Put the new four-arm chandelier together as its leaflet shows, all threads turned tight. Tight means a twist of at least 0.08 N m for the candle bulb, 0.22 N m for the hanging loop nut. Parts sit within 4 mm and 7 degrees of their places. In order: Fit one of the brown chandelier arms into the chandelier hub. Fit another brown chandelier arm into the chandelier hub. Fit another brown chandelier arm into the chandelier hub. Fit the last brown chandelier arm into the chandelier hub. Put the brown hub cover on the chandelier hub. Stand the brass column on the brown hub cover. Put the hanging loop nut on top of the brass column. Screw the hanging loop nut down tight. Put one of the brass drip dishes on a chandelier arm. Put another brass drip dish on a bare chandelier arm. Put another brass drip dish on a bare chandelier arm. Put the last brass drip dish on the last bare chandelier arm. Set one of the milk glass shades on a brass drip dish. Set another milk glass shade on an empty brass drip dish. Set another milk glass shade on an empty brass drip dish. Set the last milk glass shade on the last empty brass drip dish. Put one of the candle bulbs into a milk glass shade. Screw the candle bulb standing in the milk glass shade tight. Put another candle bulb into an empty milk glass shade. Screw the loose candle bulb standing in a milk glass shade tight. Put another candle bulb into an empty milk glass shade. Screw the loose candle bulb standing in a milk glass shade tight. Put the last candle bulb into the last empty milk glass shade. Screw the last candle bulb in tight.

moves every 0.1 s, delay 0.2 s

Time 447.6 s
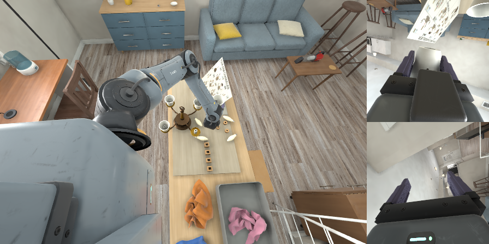C563 R615559146598482503516595526094e507511115 L554692382535533588407498537066e499598363 E585563

L464533467500500500500
L465532467
L467530469
L470528472
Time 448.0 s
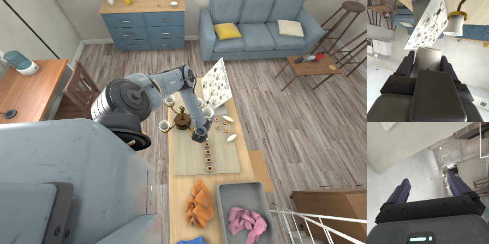C563 R615559146598482503516595526094e507511115 L538707367535533588407498538066e496611358 E585563

L475526477
L480525482
L487522488
L492519492
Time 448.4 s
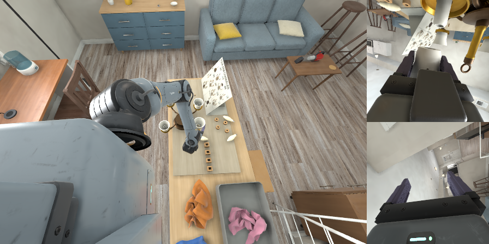C563 R615559145598482503516595526094e507511115 L526719356535533588407498538066e494623350 E585563

L497511496
L499504499
hold
hold
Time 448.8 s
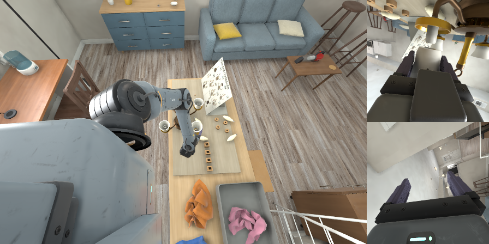C563 R615559145598482503516595526094e507511115 L523726352535533588408498538066e494629343 E585563

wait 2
L501499501
hold
L501499500
hold
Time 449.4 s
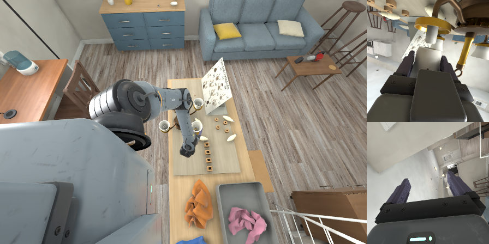C563 R615559145598482503516595526094e507511115 L523726353535533588407498538066e494628343 E585563

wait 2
L500501500
L500503500
L500505500
L500505500
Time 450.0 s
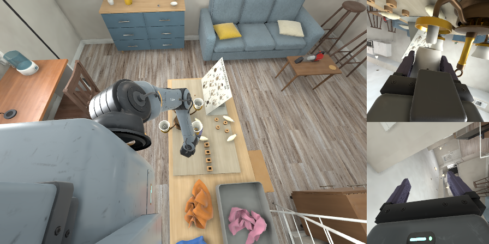C563 R615559146598482503516595526094e507511115 L523726353535533588407498538066e494628343 E585563

L500505500
L500506500
L500506500
L500505500
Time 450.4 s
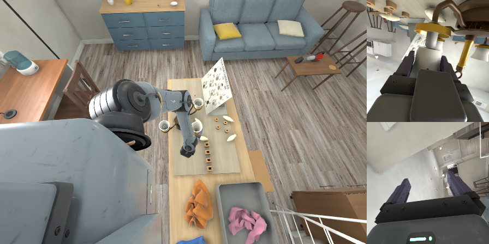C563 R615559146598482503516595526094e507511115 L523728353535533588407498538066e494630342 E585563

L500505500
L500506500
L500506500
L499505500
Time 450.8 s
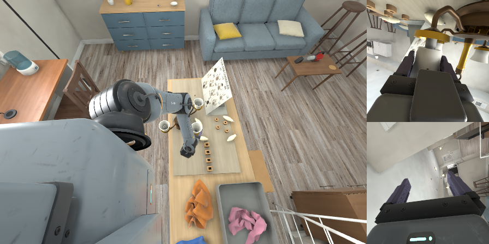C563 R615559146598482503516595526094e507511115 L523731353535533588407498538066e495631339 E585563

L499505500
L500505500
L501505500
L500505500
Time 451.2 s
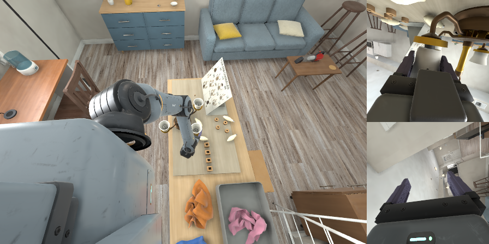C563 R615559146598482503516595526094e507511115 L523734353535533588408498538066e495633337 E585563

L500506500
L500506500
L500505500
L500503500
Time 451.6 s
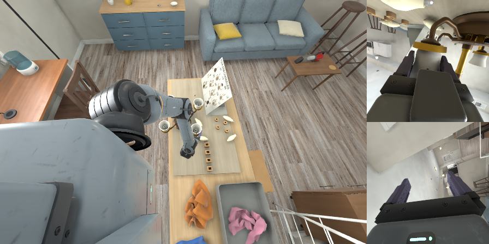C563 R615559145598482503516595526094e507511115 L523736353535533588407498538066e495634335 E585563

hold
hold
L500500500500500500527
hold
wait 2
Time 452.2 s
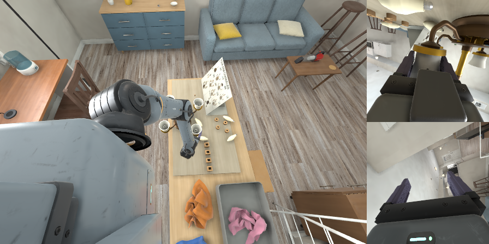C563 R615559146598482503516595526094e507511115 L523737353535533588407498538066e495635333 E585563

hold
hold
L500499500
L500487500
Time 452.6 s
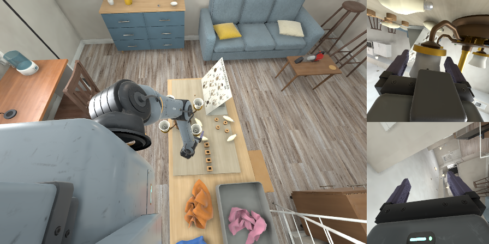C563 R615559146598482503516595526094e507511115 L523737353535533588407498538093e495635333 E585563

L501472500
L509458500499501501500
L520451497497503502500
L535455495494507504500
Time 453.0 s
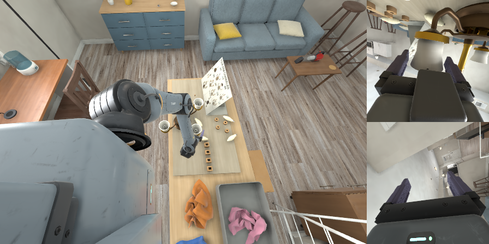C563 R615559146598482504516595526094e507511115 L523729353535534587408498538093e495631339 E585563

L546467492491511508500
L552477490488514510500
L552485489487516510500
L550493489487518510500e543450501
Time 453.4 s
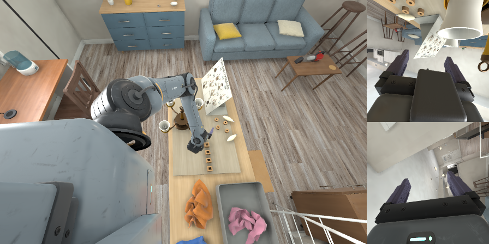C563 R615559145598482504516595526094e507511115 L540712350542547578414495550093e498616353 E585563

L550499489486518510500e537452497
L552507490487517509500e523469496
L553515489489516508500e510490496
L549520488491513505500e502509494
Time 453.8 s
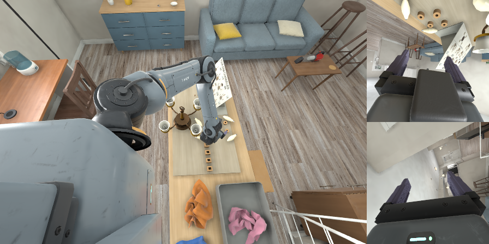C563 R615559146598482503516595526094e507511115 L562710345551567553431495572093e515596354 E585563

L545522490494508502500e499523489
L534525493e500529484
L523526496499501500500e503527480
L512518498
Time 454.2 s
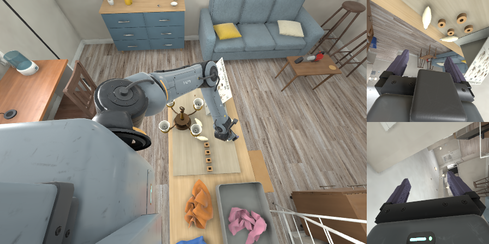C563 R615559145598482503516595526094e507511115 L584719341554576537444500583093e518598350 E585563

hold
hold
hold
hold
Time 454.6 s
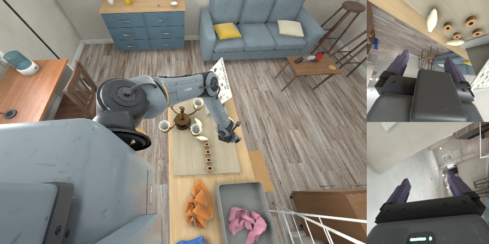C563 R615559146598482503516595526094e507511115 L588725340554576536444500583093e519606344 E585563

hold
R500501500 L500502500
R500507500e500507500 L500507500e500507500
R500515500e499515500 L500515499e500515501
R500522500e500522499 L499522500e500522500
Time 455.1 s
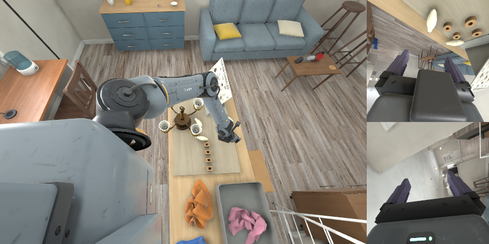C563 R615560146598482503516595526094e508511115 L588725340554576536444500583093e519606344 E585563

R500525500e503525497 L499525500e500524498
R500525500e504525497 L500525500e500524497
R500521500e502522499 L500522500e500521499
R500519500e500519500 L500519500e500519500
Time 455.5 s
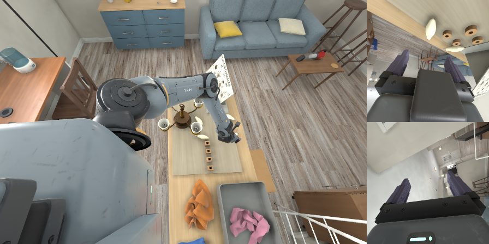C563 R614562147598482504516595526094e507512116 L587727341554576537444500583093e518607345 E585563

R500518500e499518501 L500518500e500518501
R500514500e495514503 L500514500e500515504
Re495507503 L500506500e500508504
hold
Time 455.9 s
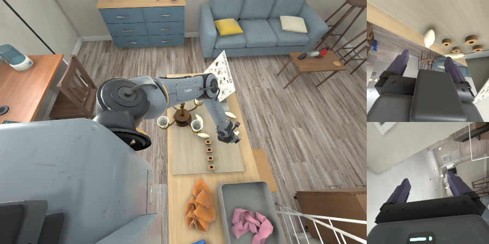C563 R615560145598482503516595526094e508511114 L589726339554576536445500583093e520606343 E585563

R500500500
hold
hold
L504511503500500500495
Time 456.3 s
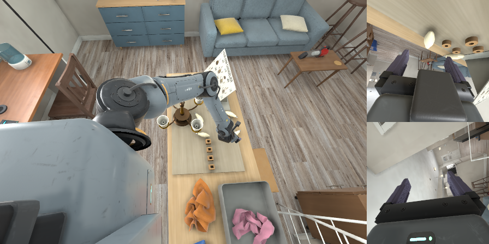C563 R617564145598482504516595526094e510516114 L590730339554576537444500583093e521611344 E585563

L507521506
L508526506
L510526507
L510525506
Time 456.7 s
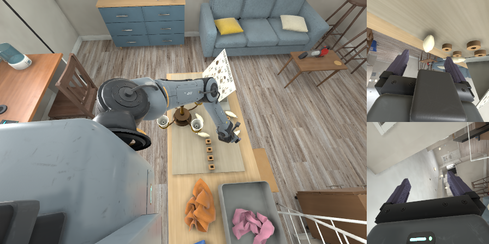C563 R617564145598482504516595526094e510517114 L592736341554576537444500583093e521615340 E585563

L508522505500500500495
L507517504
L505512503500500500495
L502506502
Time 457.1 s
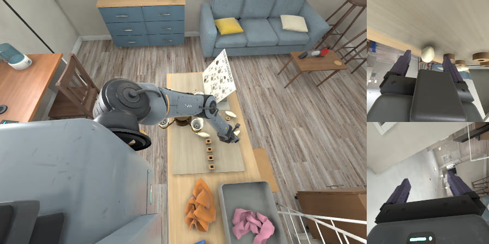C563 R617564145598482504516595526094e510517114 L596746344554576537444500583083e521625328 E585563

L500502501500500500495
hold
L500500500500500500495
hold
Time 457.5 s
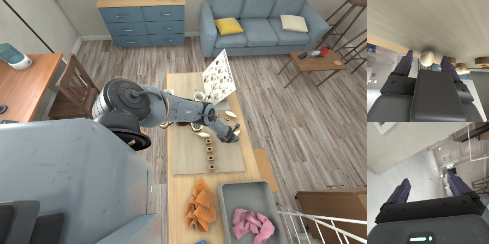C563 R617564145598482504516595526094e510517114 L597749344554576536444500583073e520630322 E585563

L500500500500500500495
hold
L500500500500500500495
hold
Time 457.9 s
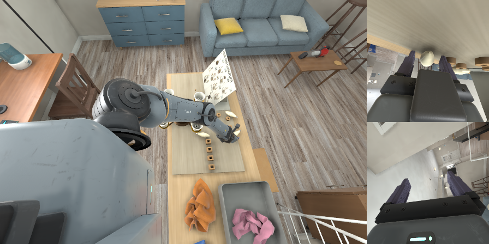C563 R617564145598482504516595526094e510517114 L597749344554576536444500583063e520630322 E585563

L500500500500500500495
hold
L500500500500500500495
hold
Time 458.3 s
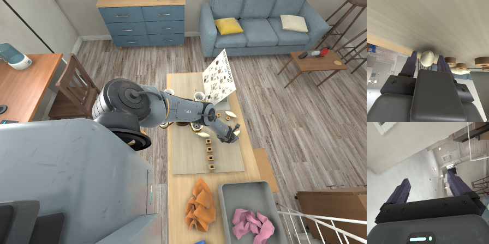C563 R617564145598482504516595526094e510517114 L597749344554576536444500583053e520630322 E585563

L500500500500500500496
hold
L500500500500500500496
hold
